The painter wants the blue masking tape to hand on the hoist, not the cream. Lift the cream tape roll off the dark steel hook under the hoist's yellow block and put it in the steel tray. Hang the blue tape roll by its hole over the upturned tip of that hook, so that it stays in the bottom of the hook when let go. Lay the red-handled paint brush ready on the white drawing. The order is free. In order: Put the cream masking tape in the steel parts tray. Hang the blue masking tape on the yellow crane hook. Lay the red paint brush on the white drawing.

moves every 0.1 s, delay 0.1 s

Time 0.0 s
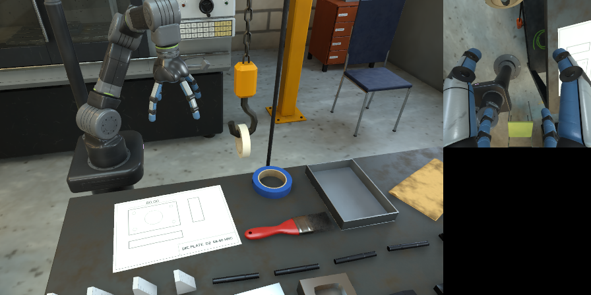C537 R466611447504600500431503427150t500414647i586500647m500586647r414500647e417580520

hold
Rt500498499i503500499m500503499r497500499
Rt500490495i510500495m500510495r490500495
Rt500481488i520500489m500520489r480500489
Rt500477483i524500484m500524484r476500484
Rt500482485i520500486m500520486r480500486
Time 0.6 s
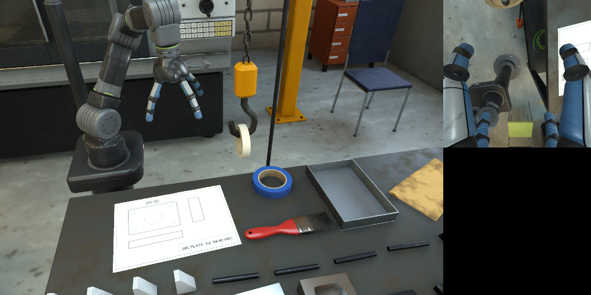C537 R466611447505600500431503427150t500400639i599500640m500599640r401500640e417580520

hold
hold
hold
Rt500501501i500500499m500500499r500500499
R501501498500502500500t500505504i494500503m500494503r506500503
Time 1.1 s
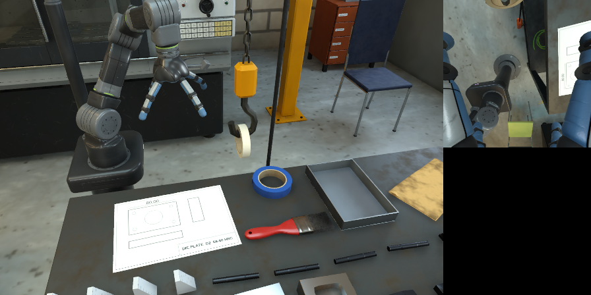C537 R466611447505600500431503427150t500387627i614500629m500614629r386500629e417580520

R502501495501505499500
R505502491501511498500t500504503i494500503m500494503r506500503
R506503486502517497500t500506505i495500503m500495503r505500503
R509505481503524495500
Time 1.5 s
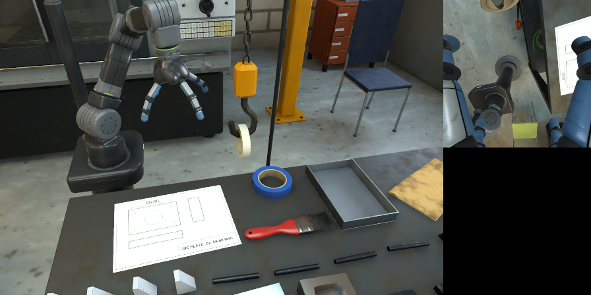C537 R467611445506600501426505433150t500392631i606500634m500606634r394500634e418580519

R511506478504529494500t500501500
R512507477504532494500t500504502i490500505m500490505r510500505
R512507477505533494500t500501501i499500500m500499500r501500500
R512507478505533494500t500504503i493500504m500493504r507500504
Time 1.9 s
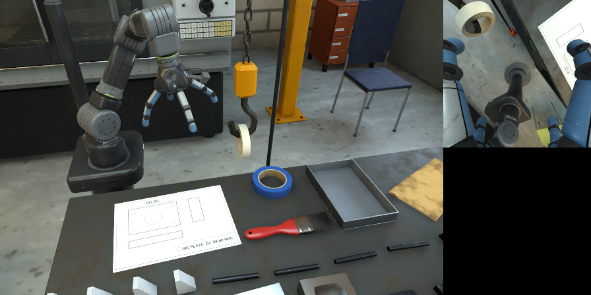C537 R471614438513599502408513464150t500397634i600500637m500600637r400500637e423581514

R511507480506533494500t500508504i487500506m500487506r513500506
R511507483507533494500t500499500i503500498m500503498r497500498
R510507486508533494500t500497499
R510507489509533494500
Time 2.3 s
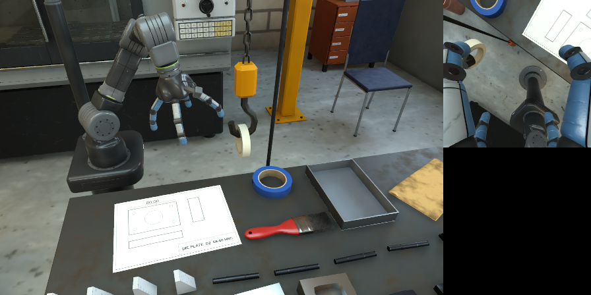C537 R475616431521598503402521504150t500400637i595500639m500595639r405500639e429583510

R510507491510533494500
R509507493510533494500
R509507496511532495500i501500500m500501500r499500500
R508507499512532495500
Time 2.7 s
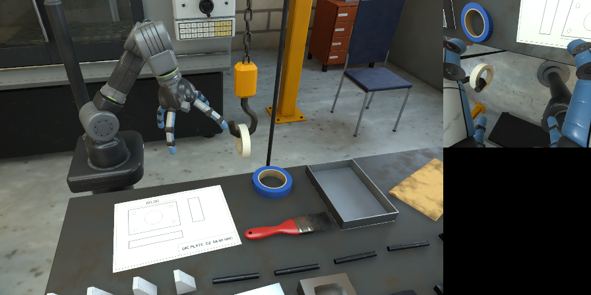C537 R479618428530595504414525545150t500397636i602500635m500602635r398500635e434585509

R508507501513532495500e511510504
R507507504513532495500
R507507506514531495500
R507507509515531495500
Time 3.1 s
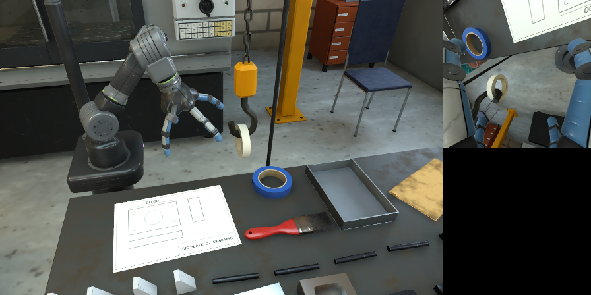C537 R482621428537593506440519578150t500397636i603500635m500603635r397500635e437588510

R506507511516531496500
R505507514516530496500
R505507516517530496500
R505507518518529496500
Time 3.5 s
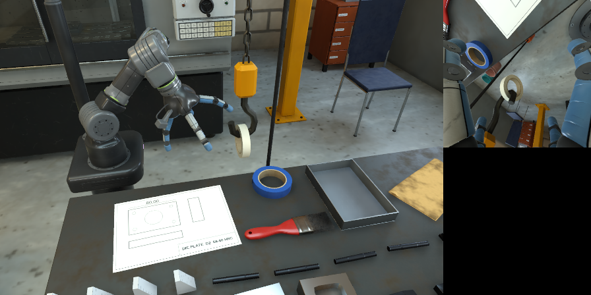C537 R484623433545589508474505597150t500397636i603500635m500603635r397500635e439591514

R504507521519529497500
R504507523519528497500e490503521
R503508526519528497500e487503524
R504510528520528497500
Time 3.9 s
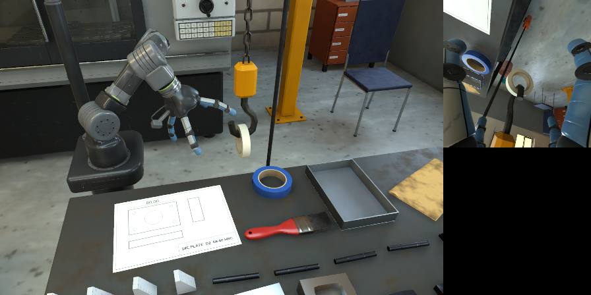C537 R486626440552585510509483598150t500397636i603500635m500603635r397500635e438594520

R505515529520527498500
R511527526517522498500
R516540521512516499500
R518545514507509500500
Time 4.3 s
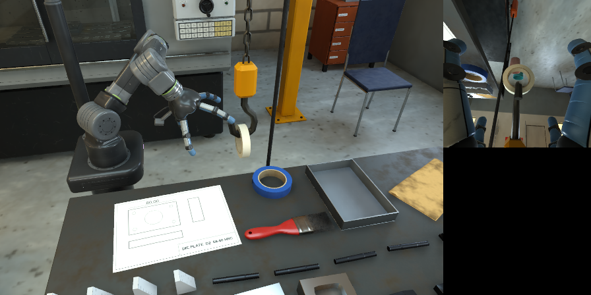C537 R489632450558580512537461584150t500397636i603500635m500603635r397500635e435597530

R516541508
R512530503
R508520501
hold
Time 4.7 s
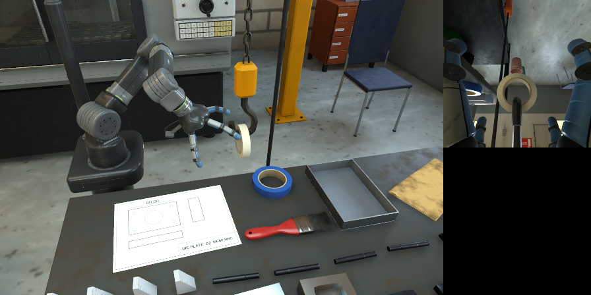C537 R495646452559580512542458580150t500397636i603500635m500603635r397500635e437602534

R501504501
hold
hold
hold
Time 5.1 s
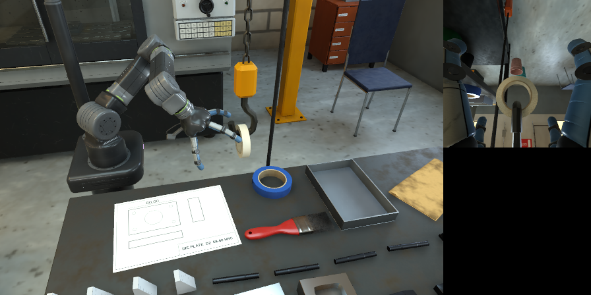C537 R495647453559580512542458581150t500397636i603500635m500603635r397500635e437603534

R503503500
R507507501
R514515503500500499500e506507501
R518521505e507510502
R521526505
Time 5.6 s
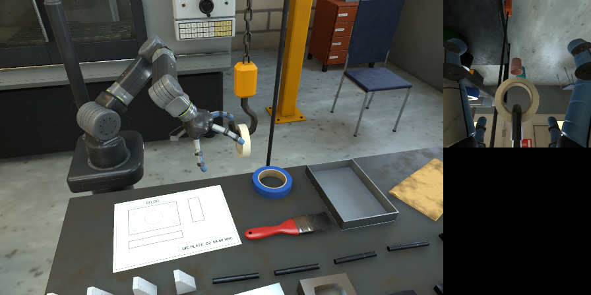C537 R498651453559580512541457581150t500397636i603500635m500603635r397500635e438604534

R520526505
R516522503500500500500
R511515503
R506508501
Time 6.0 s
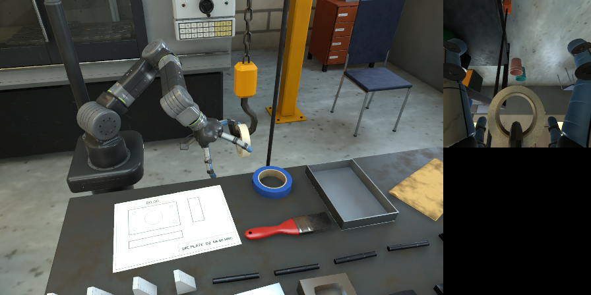C537 R505659455559580512541457581150t500397636i603500635m500603635r397500635e440607535

hold
hold
Rt500504503i497500502m500498502r502500502
Rt500509507i492500506m500492506r508500506
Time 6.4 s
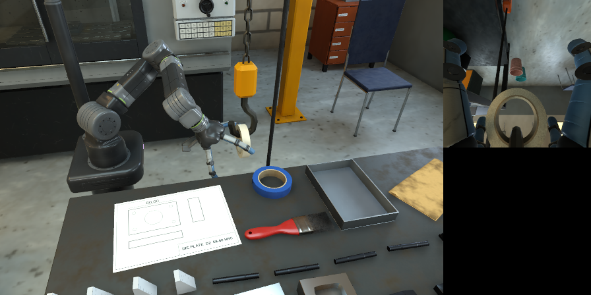C537 R506660455559580512541457581150t500397636i603500635m500603635r397500635e441608535

R500500500t500513508i488500508m500488508r512500508
Rt500513508i489500508m500487508r513500508
Rt500511505i488500507m500488507r512500507
Rt500507503i488500504m500501500r499500500
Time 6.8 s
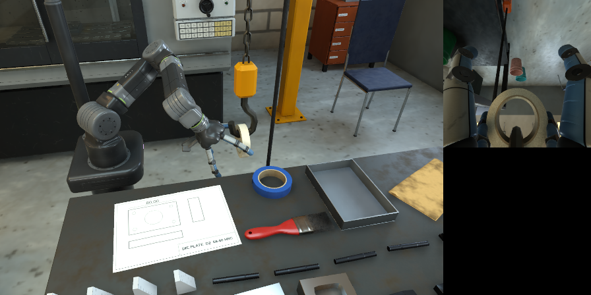C537 R506660455559580512541457581150t500411645i592500644m500592643r408500643e441608535

Rt500506501i493500502
Rt500504500i496500500
Ri499500500m499497501r503501501
Rt500495499i492500503m500489505r511501505
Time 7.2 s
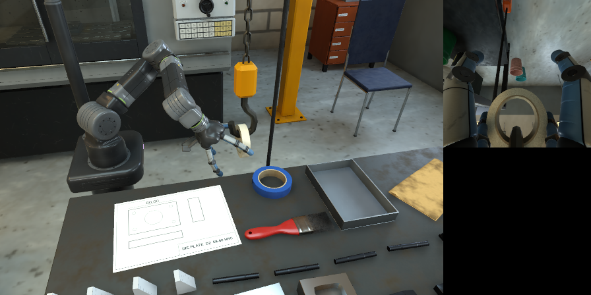C537 R506660455559580512541457581150t500419647i582500647m500594642r406499642e441608535

Rt500501501i483500504m500480507r520500507
Rt500509503i473500504m500471508r529500508
Rt500512503i476500502m499472507r528501507
Rt500509502i484500501m497475506r526503506
